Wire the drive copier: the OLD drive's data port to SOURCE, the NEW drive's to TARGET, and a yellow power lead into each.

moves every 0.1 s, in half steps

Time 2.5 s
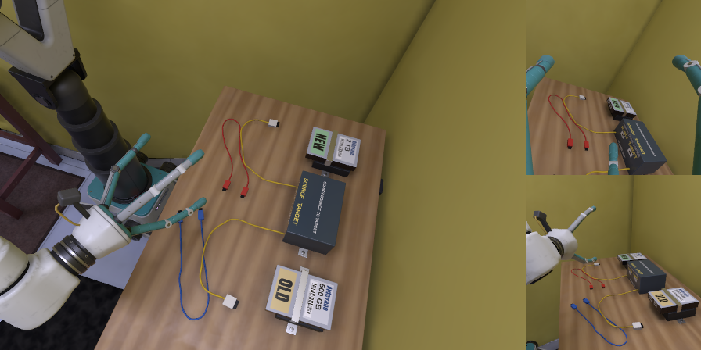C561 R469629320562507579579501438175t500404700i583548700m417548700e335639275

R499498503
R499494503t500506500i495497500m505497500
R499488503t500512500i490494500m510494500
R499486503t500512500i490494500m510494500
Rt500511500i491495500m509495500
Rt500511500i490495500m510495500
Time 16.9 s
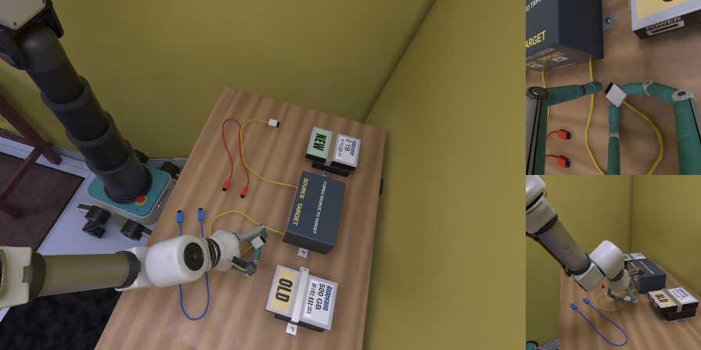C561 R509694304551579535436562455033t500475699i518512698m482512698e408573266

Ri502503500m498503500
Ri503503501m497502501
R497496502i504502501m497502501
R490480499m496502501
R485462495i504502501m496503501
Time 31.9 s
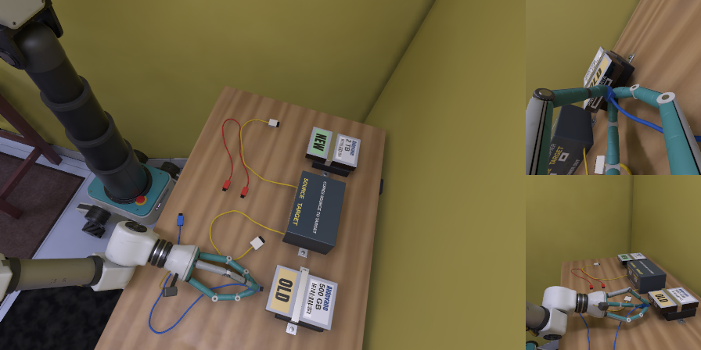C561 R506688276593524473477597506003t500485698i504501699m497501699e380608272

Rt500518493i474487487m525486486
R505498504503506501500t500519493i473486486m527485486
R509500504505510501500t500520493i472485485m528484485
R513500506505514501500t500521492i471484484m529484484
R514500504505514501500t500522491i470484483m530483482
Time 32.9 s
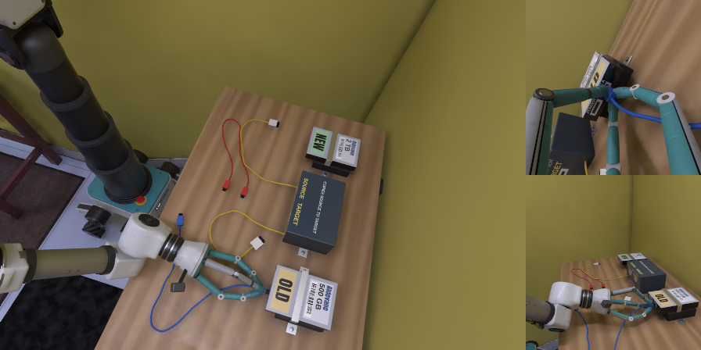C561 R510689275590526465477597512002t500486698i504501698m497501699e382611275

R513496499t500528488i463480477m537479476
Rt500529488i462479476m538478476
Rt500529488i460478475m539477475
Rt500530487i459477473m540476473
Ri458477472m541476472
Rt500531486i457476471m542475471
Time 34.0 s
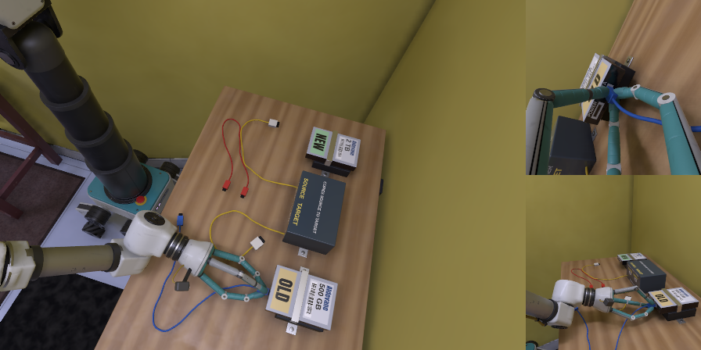C561 R512689275589527463477596513001t500488696i504502698m498503699e385611276

R528484500
R528484500
R528486500
R526486501
hold
hold
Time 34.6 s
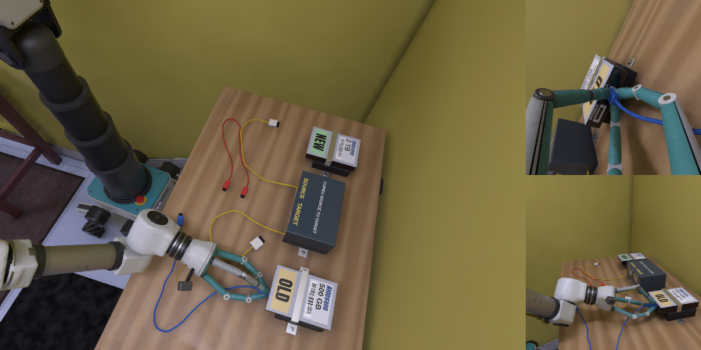C561 R513688274589527462476596513001t500490695i505504699m499504699e386611277

R514492504
R505494504
R498498504
R491498505
R492498507
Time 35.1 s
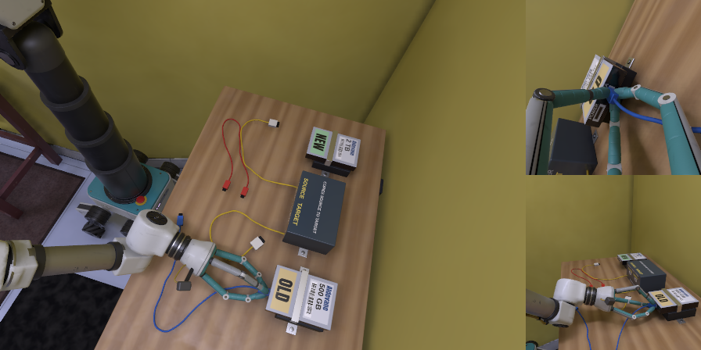C561 R513688274589527462477596513001t500489695i504503699m498504699e385611277

R494498506
hold
hold
R496498505t500516494i475486487m524485487
R498498504t500501500i500500501m501500500
R496498505t500499500i501500500m499500500
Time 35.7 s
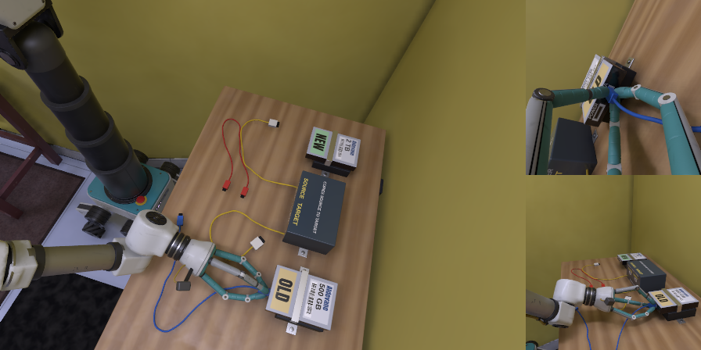C561 R513688274589526463477596513004t500487696i506504700m497505700e385611277

R496500505t500499500i501500500m499500500
Rt500499499i501500499m499500499
Rt500499499i501501499m499501499
Rt500493501i507504499m493504499
Rt500490503i509505500m489505500
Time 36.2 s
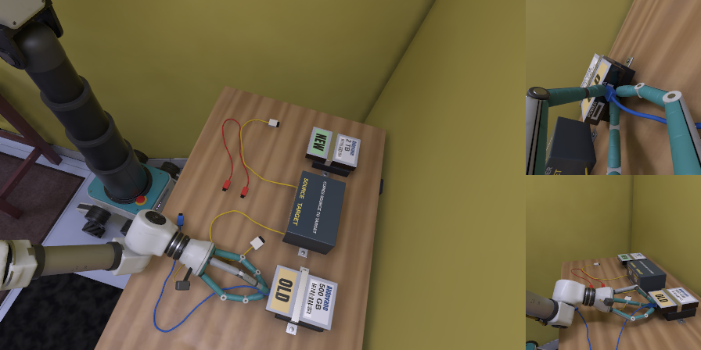C561 R512689275589526463477596513017t500480697i511507699m492507699e384612277

Rm490504501
Rt500498502
Rt500502501
Rt500503500m499500500
R499494503t500503500
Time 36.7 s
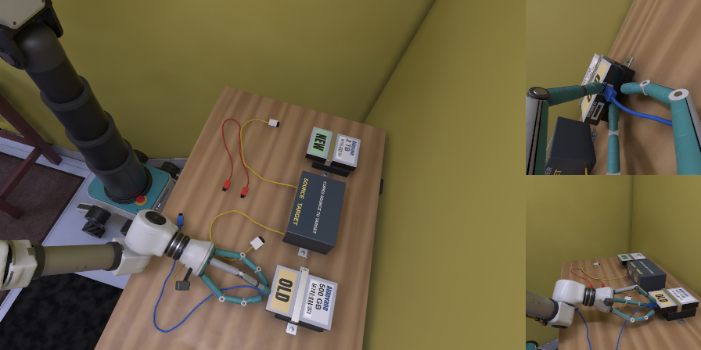C561 R512689275589526463477596513028t500477699i516509699m484510700e384612277

Rt500504500
hold
hold
hold
R476494507
R453488514502500503500
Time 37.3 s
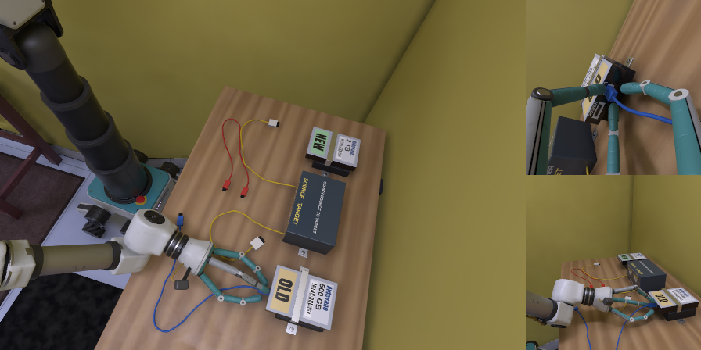C561 R511688275589527463477596513025t500481699i516509699m484510700e384611276

R427462522504500511500
R416436526505498520500e430436439
R412420528506492526500
R417420525503486526500
R433436521498476524500
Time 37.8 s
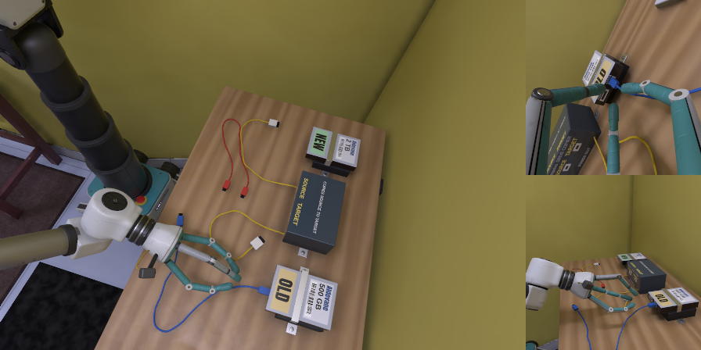C561 R495678280585540467463592516026t500481699i516509699m484510700e370599265

R447454517494468522500i499500500m501499500
R460466514492462521500m500499500
R465474511489458520500
R468476512488458519500
R468478512488456519500i501500500
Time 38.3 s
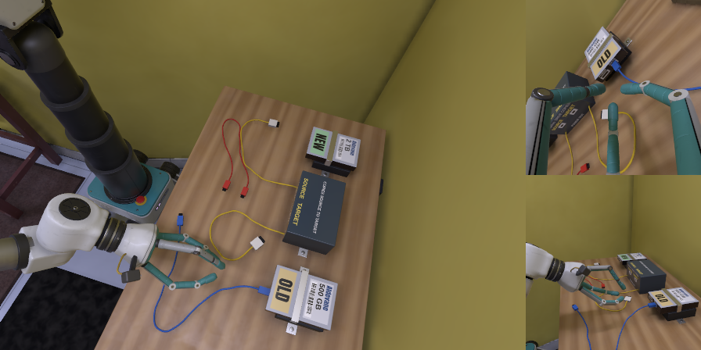C561 R485671284584553488446584495025t500481699i516509699m484509699e360583258

R469480514488456519500
R469482514488456519500
R470484515488456516500
R470486515490456515500
R472488516489456513500
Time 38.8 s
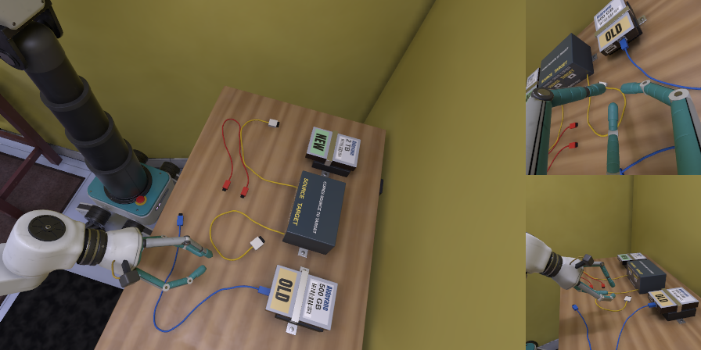C561 R478669288577563510442576470025t500481699i517509699m484509699e354573255

R472488516489454513500
R475488517491454512500
R475488517491454512500
R476490519493454511500
R476492519493454511500
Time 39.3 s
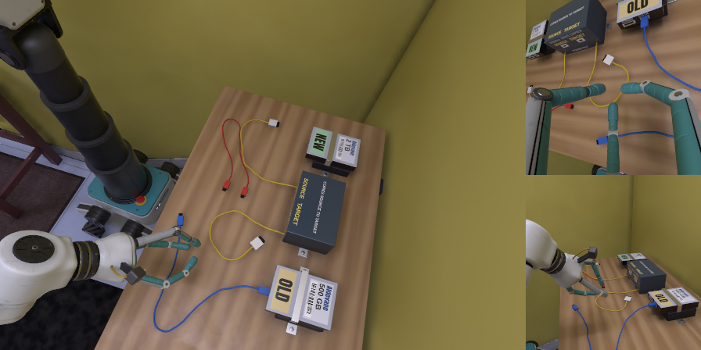C561 R471668292565570529450568447025t500481699i517509699m484509699e353565254

R476496519493454511500
R479498519494452510500
R480500521496452509500
R480502521497452511500
R482504520499454510500
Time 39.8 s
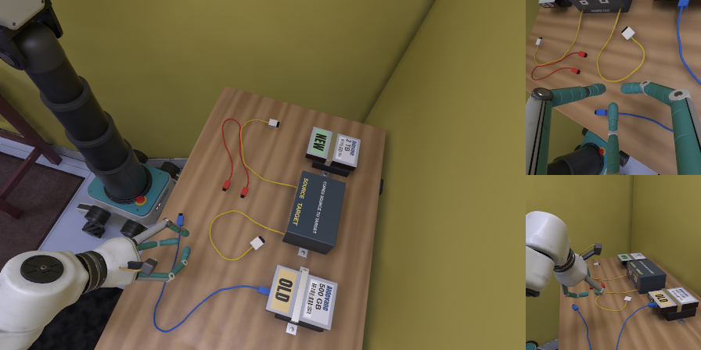C561 R466669296546576546467563430025t500481699i517509699m484509699e357565253

R483506519499454510500
R484510521500454512500
R485512522500452512500
R488516523500452512500
R488520523501454513500e574516508
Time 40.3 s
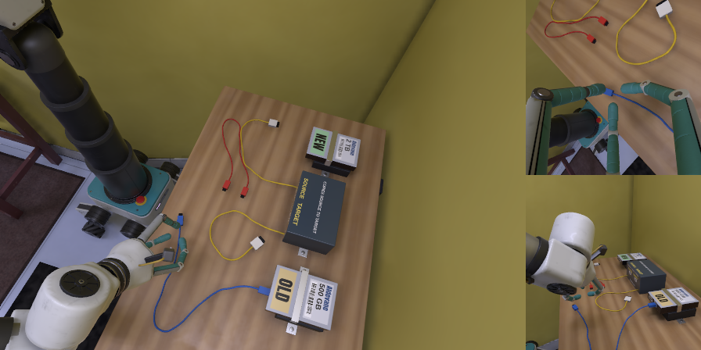C561 R461673301522578558488561422025t500481699i517509699m484509699e367568254

R491526524501456513500
R495530526501458513500
R496534525501466513500
R495532524500476512500
R496522516500486507500
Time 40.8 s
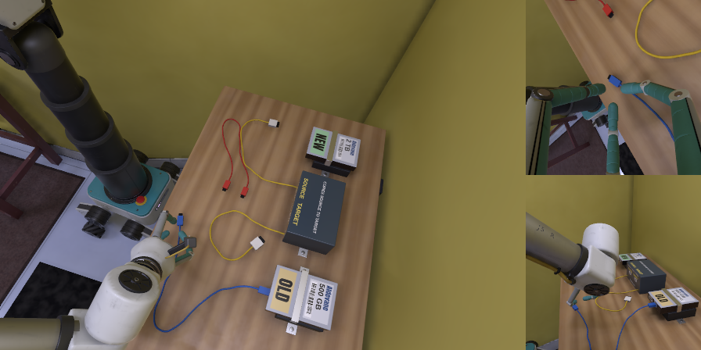C561 R459679306500579562502562421025t500481699i517509699m484509699e383573256

hold
hold
hold
R499498503
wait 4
R498498504
hold
hold
R498518517500498500500
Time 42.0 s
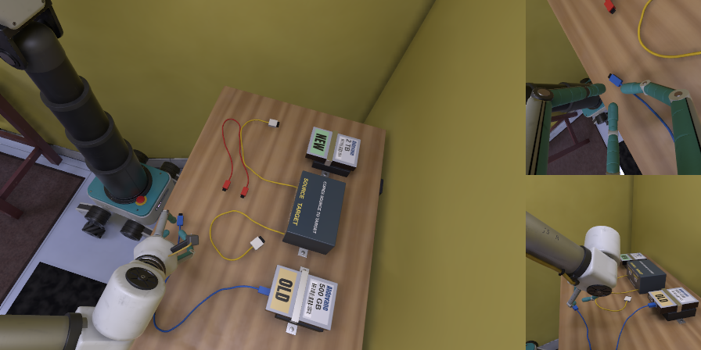C561 R458681307497579562503562421025t500481699i517509699m484509699e385574257

R499538533500496500500
R499556549500494500500
R501562553499494498500
R498558545
R498546532t500502500i498499500m503499500
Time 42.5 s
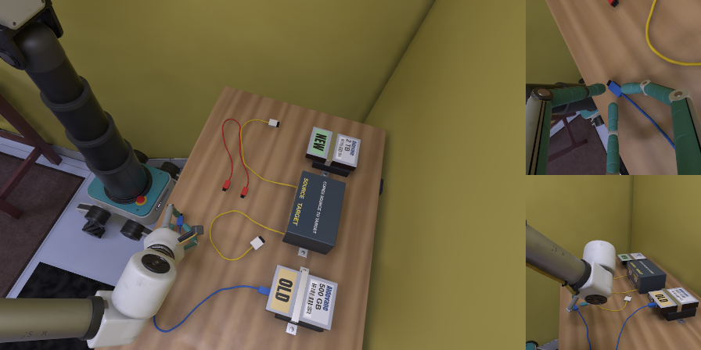C561 R458692315495578562506562422025t500481699i517509699m484509699e390580261

R498528517t500504500i496498500m504498500
R498512508498500501500t500504500m504498500
R499504503t500501500i499500500e508500502
R498504501t500504498i494498498m507498498
Rt500507498i490496497m510496497
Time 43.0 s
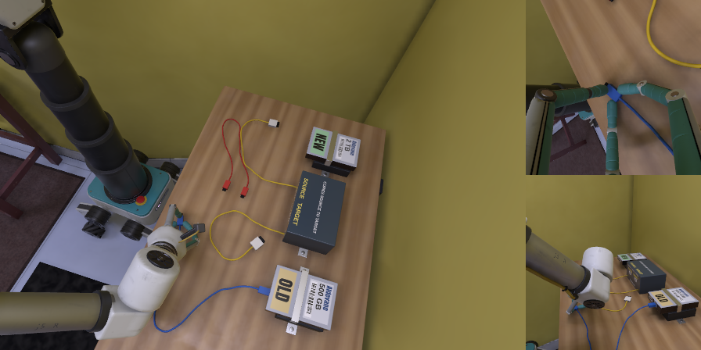C561 R458695316495579561506562421015t500486699i513505698m488505699e392582262

Rt500506498m510497497
Rm509498497
hold
hold
R499478503502502496500
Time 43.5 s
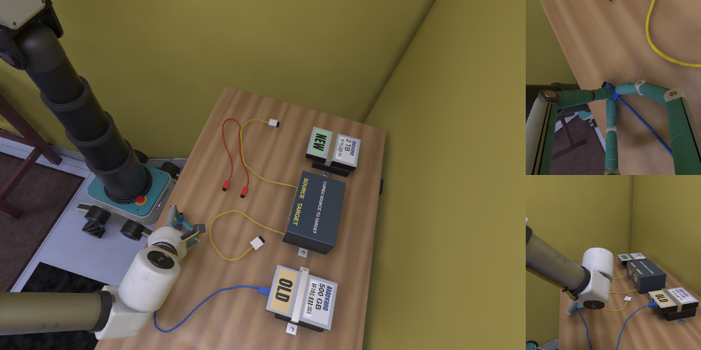C561 R458696316495579561506561421009t500492697i512503698m489503698e392582262

R503460505505506493500
R508446507507518489500i492499498m508499498
R512444509512528488500
R516448512514538487500
R519454512515542489500t500499501
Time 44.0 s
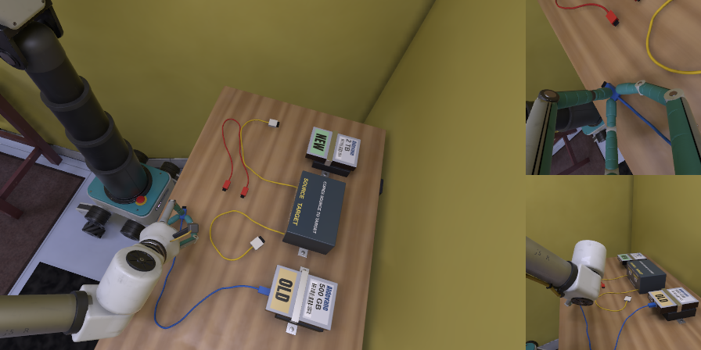C561 R461687318509575565500566425009t500492697i513503698m489503698e383579258

R524460514514544492500m507499498
R526466517515544494500
R529468518514544496500
R532472519514544496500t500496502i499504501m499505501
R533474520513544499500
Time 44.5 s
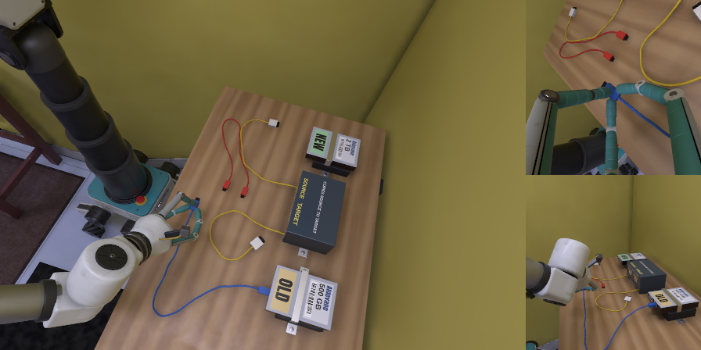C561 R469679321534568566480573435012t500490698i513505699m488504699e372579257

R535476521514544501500i498504501m500505501
R538476522515544503500e482506501
R539478523514544504500m502501500
R542480524513544506500i497499500
R543480526514544508500m503499500
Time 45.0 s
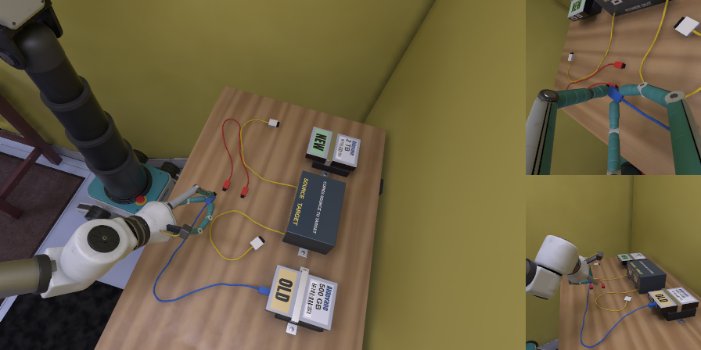C561 R478674324552562558460578453017t500487700i513509700m487509700e369580257

R546480527513544511500m503498499
R549482529513544511500i497498499
R555482530512542512500
R558482531511542515500m503498499
R562482531508542518500i496499498m504498499
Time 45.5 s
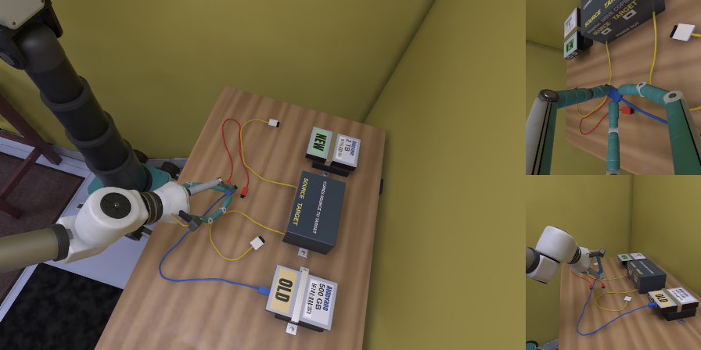C561 R490671329564562546441577476016t500487700i512507700m487508700e377580257

R565484532507542519500
R568486530503540521500
R571486530500540523500
R574486528496538525500i496499499m504499498
R577488529493538527500m505499498e628448548
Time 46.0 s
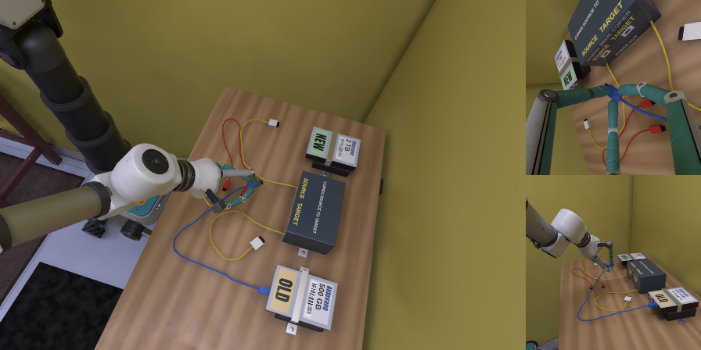C561 R505669334564571529426567499015t500487700i512507700m488507700e402570262

R576492527489536529500e618460556
R574494528487536529500e612472564
R571496526484534528500e614468577
R571496523481534527500e614466588
R567498519481534527500e605472592
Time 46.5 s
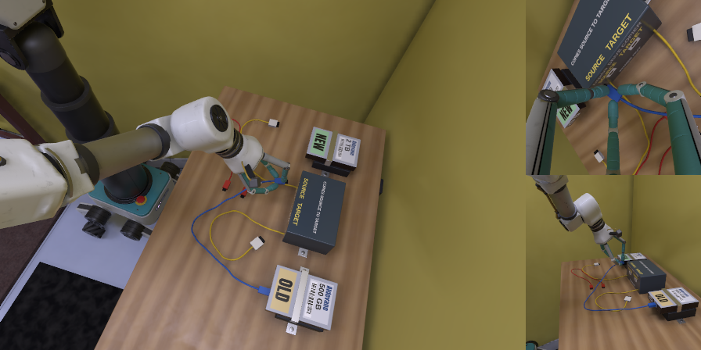C561 R521669337553584507416552514015t500487700i512507700m488507699e427562276

R560500516480532525500i495499498m505499499e586490588
R551500512483526519500e564502574
R539502507487520514500e546504559
R523502503e528502537
Ri495499499m506499498
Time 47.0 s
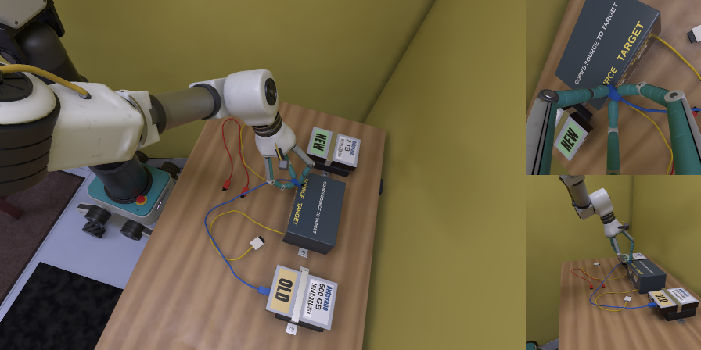C561 R531670338541591489413542525014t500487700i512506699m488507700e441561291

R503496501
Ri494500499
hold
hold
hold
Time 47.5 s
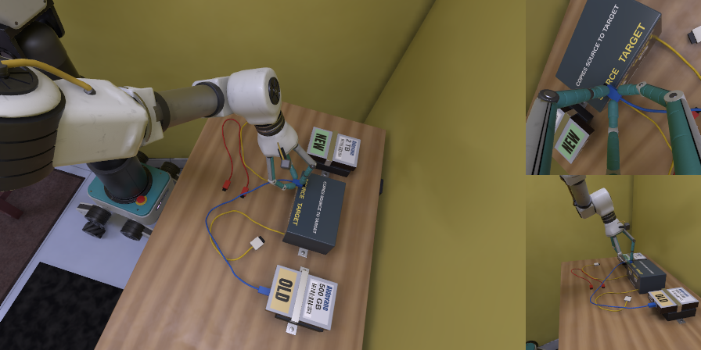C561 R532670337540591489413542525014t500487700i512507700m488507699e442561292

R501504502500500504500
R504508500502502508500m506499499
R509512499503502512500i493499498
R510514501504500514500
R507514500
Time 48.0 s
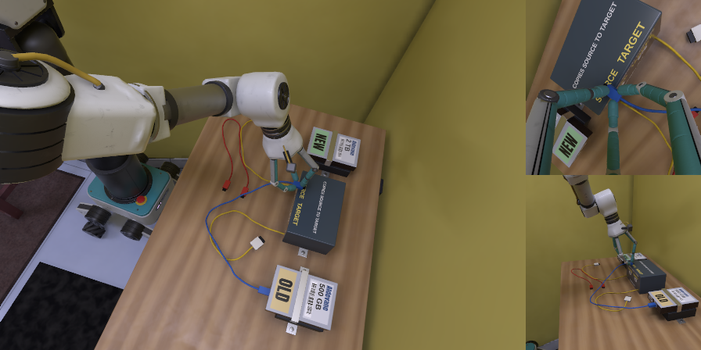C561 R532672337536593489411537526014t500487700i512507700m488507700e444561295

R504516502
R497514502497500490500
R492512502492500475500t500497500i495501498m504500498
R489516504489500465500t500496500i496501498m504501498
R489516504488500460500m504501498
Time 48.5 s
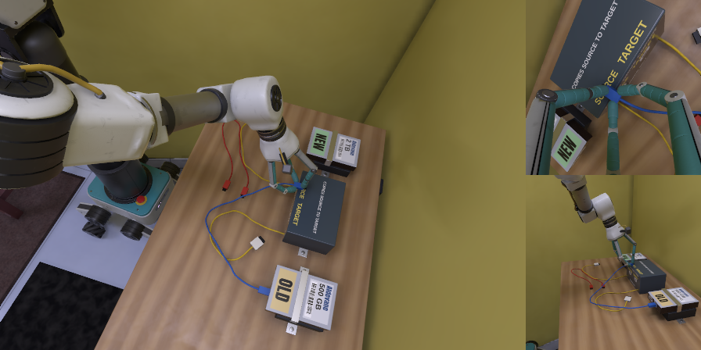C561 R533675337543589487414545524015t500485699i512507699m488507699e442565294

R487516505490500459500t500497501i497502500m504501499
R487518505489500458500i497502500m503502500
R489518504489500458500i498502500
R490518506489500458500m503502500
R490518506489500458500i499500500
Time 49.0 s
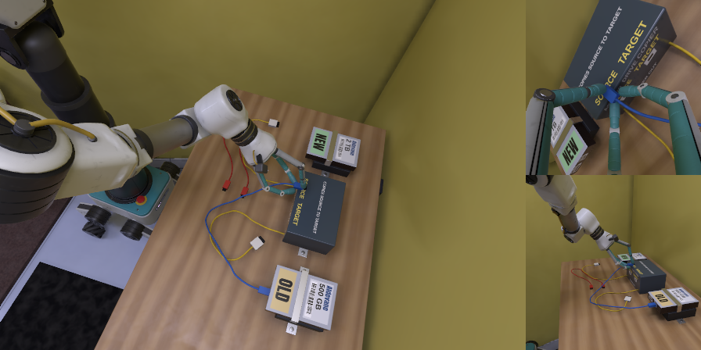C561 R533677337567572480431570520018t500482700i511509699m490509699e436578290

R490518506488500460500t500501500i502499500m498499500e460586503
R491514505493500472500t500502500i503499501m497499501e467568503
Rt500504500m497499501e477542500
Rt500506499
R499502503499500498500t500507498i501500500m499500500
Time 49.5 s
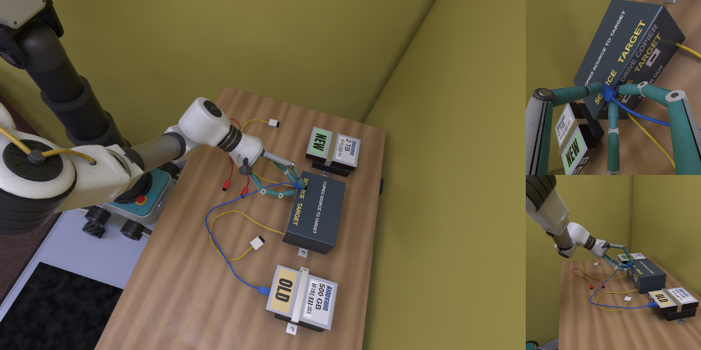C561 R532678337579557477445582516021t500479701i513508700m487508700e431590291

Rt500507498
Rt500508498
Rt500504499i496497500m504497500
Rt500503499
Rt500503499i495497500m504497500
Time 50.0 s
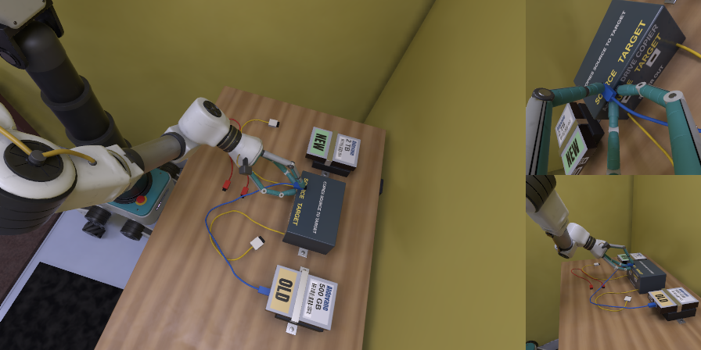C561 R532678337579557477445582516018t500479700i511506700m489507700e431590291

Rt500503499i495497500m505497500
Rt500503499i495497500m505497500
Rt500503499i495496499m505496499
Rt500503499i494496499m505496499
Rt500503499m505496499
Rt500510497i491494496m509494496
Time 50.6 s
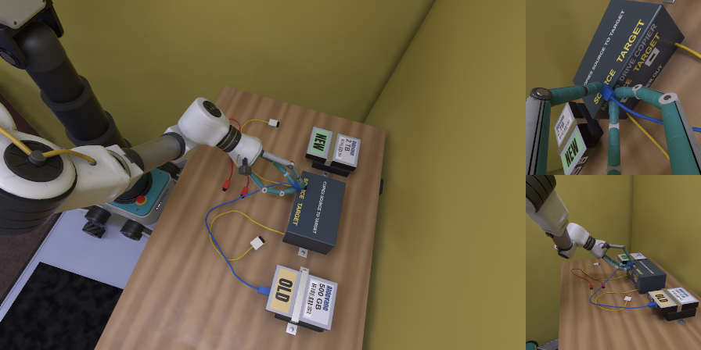C561 R532678337579557477445582516013t500477700i506505700m494505700e431590291

R501500502m508494496
Rt500510497
Ri491493496m505496498
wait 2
R493498504
R483494507
R476494510500500496500i492495496m506496497
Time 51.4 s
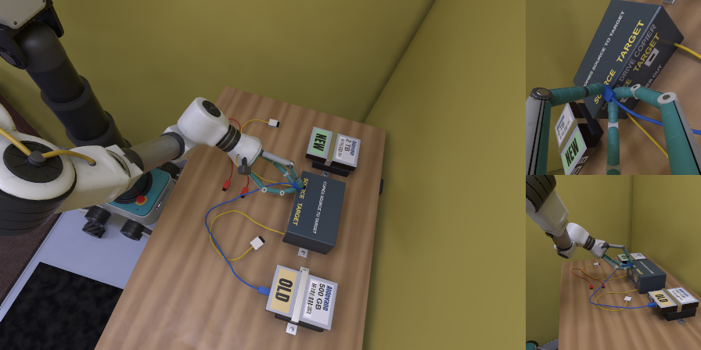C561 R531678337579557477445582516007t500480699i505502699m496502699e430590291

R469494511497500488500t500508498i491496496m508496497
R469498511493500481500
R474498511493498476500i492497497m507497497
R480504509492500475500t500507499i491496497m508496497
R483516507492500475500t500508498i490495496m510495496
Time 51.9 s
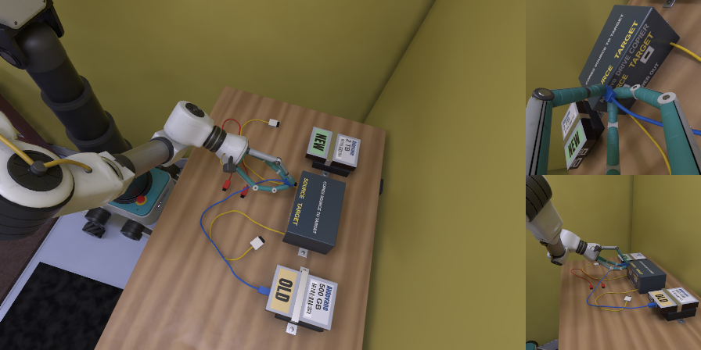C561 R526677339585546475456589513005t500483699i505502699m496502699e427595291

R485532506492500475500t500509497i488494495m511494495e473562525
R489546504491500473500t500510497i486493494m513493495e469572534
R490554503492500475500t500511497i485492493m514492494
R493552504493500476500t500512496i484491492m516492493
R496538505497498483500t500513496i482490492m517491492
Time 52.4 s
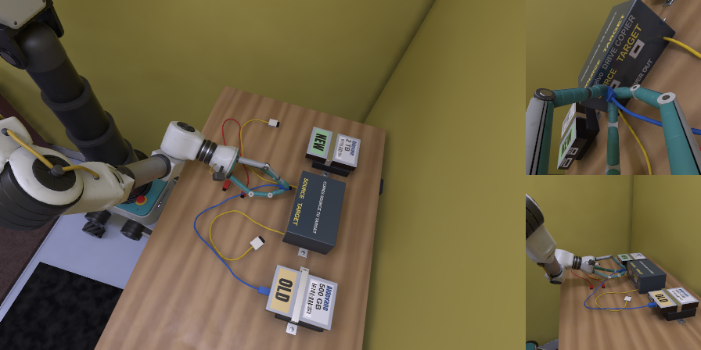C561 R525685339592528473473596508004t500484699i504502699m496502698e423609299

R496522505t500514495i481489491m518490491
Rt500515495i480489490m520489491
R499502503499500498500t500516494i479488489m521489490
Rt500517494i477487488m522488489
R499498503t500518494i476487488m523487488
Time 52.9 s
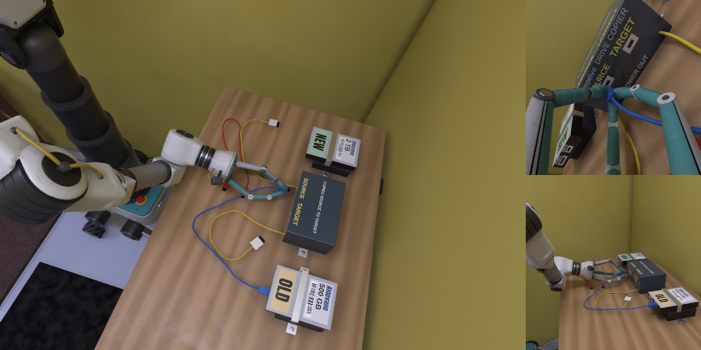C561 R525688340593524473477597507003t500485698i504502699m497502698e422612301

Rt500518493i475486487m524486487
Rt500520493i474485486m526486487
R503498501498506501500t500521492i473485485m527485485
R507500500498512501500i471484484m528484485
R509500504499516503500t500522491i470483483m529483484
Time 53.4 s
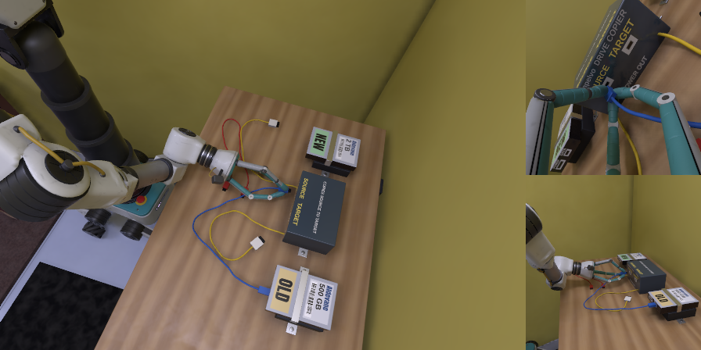C561 R525688339592524469477597507002t500486698i504502699m497502698e422613303

R510500506501518502500t500523491i469482482m530483483
R509500504500516500500t500524490i468482481m531482482
R506500503500514500500m532482481
R508498502498510501500t500524490
R509498499i467481481
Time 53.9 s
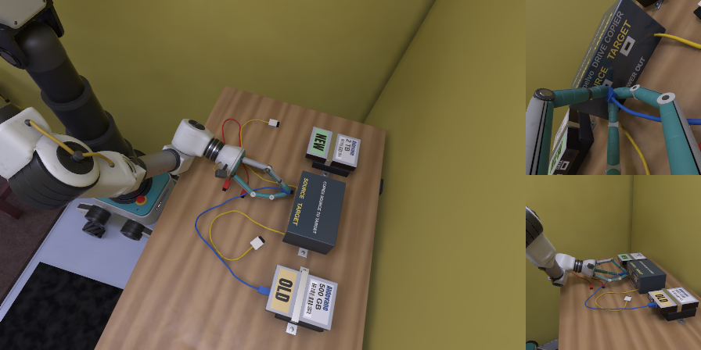C561 R527689339589525461477597509002t500486697i504502699m497502698e423615309

R509498499
R511498498
R512498497
R512498497
R511498498
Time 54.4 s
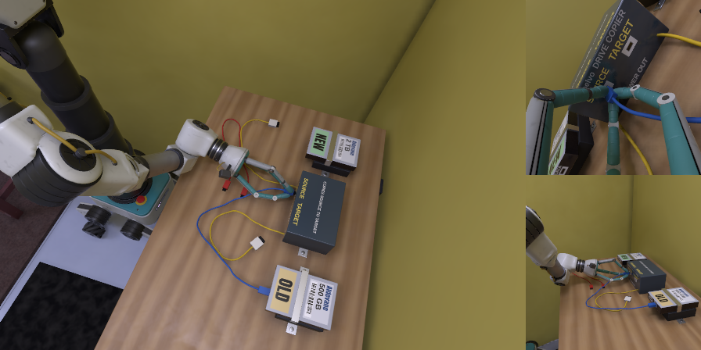C561 R529689338588525460477597509002t500486697i504502699m497502698e424615310

Rt500527489i463479477m536479478
Rt500531487i459476473m540477474
Rt500534484i456474469m543475470
hold
Rm543474470
R507496500
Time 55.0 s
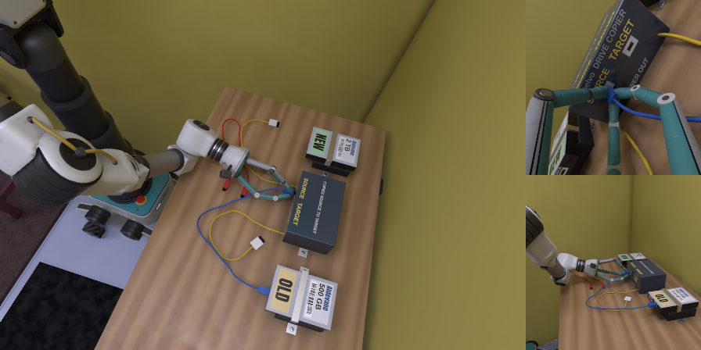C561 R530689338588525460477597509001t500488697i504503699m497503698e424615310

R512492497
R519490496502500499500
R520488495
R518490494
hold
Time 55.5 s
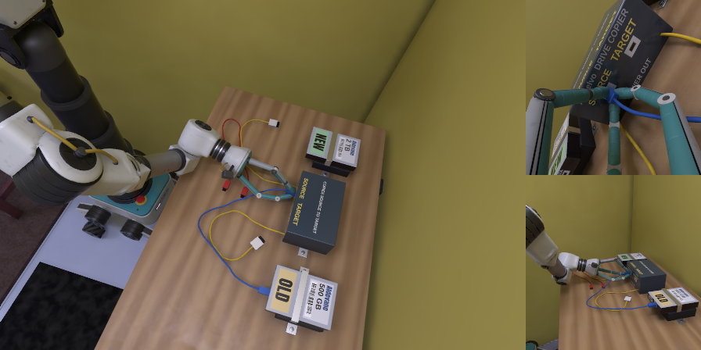C561 R531688338588525460477597510001t500489696i504503699m498503698e425615310

Ri455473469
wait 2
R517490497
R520490495
R524488493
R526488494
Rt500531486
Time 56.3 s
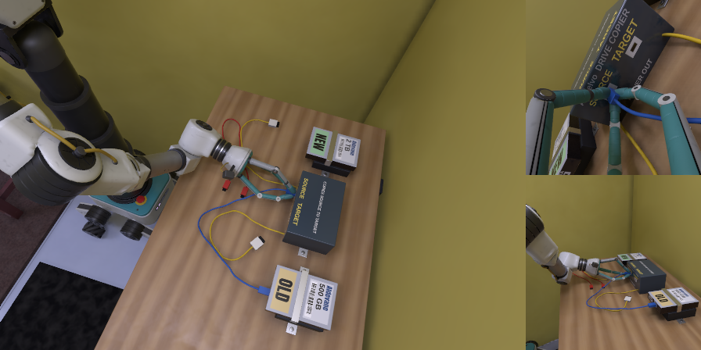C561 R532688338588525460477597510001t500490695i504504699m498504698e425615310

hold
hold
R514492496
R504496500
R498498501
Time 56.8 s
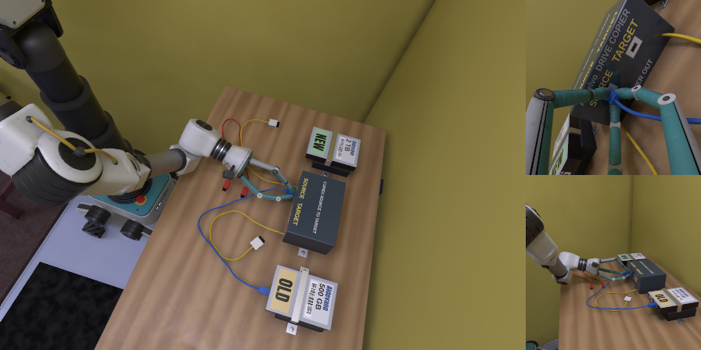C561 R531688338588525460477597510001t500490695i504504699m498504698e425615310

R493500504
R493500504
hold
R495498503t500525490i463477476m536477477
Rt500521492i467480480m531480481
Rt500525490i463478476m535478477
Rt500529488i459476473m539475474
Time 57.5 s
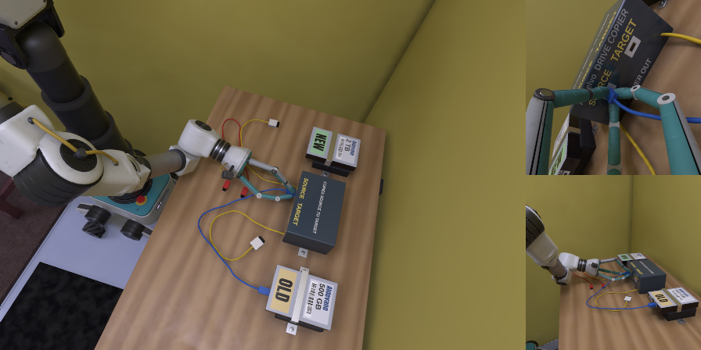C561 R531688338588525460477597510001t500488696i504503699m498503698e424615310

Rt500526489i463478476m535478477
R497498502t500513496i482489489m517489490
Rt500498502i504502498m494502499
R495500503t500493503i513506500m486506501
Rt500492503e505496501
Rt500494502i509504502m490504502
